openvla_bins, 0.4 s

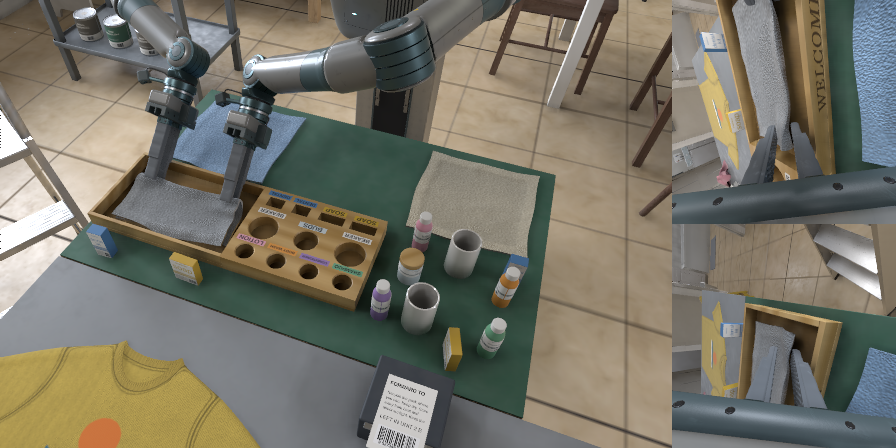R -388 -108 1112, -28 96 1, 21 5 98, 22. L -220 -57 1072, -28 96 2, 21 4 98, 22. Camera 1579, 2 -65 -76

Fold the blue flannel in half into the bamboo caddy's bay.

133 113 128 128 128 128 43 133 113 127 128 128 128 45
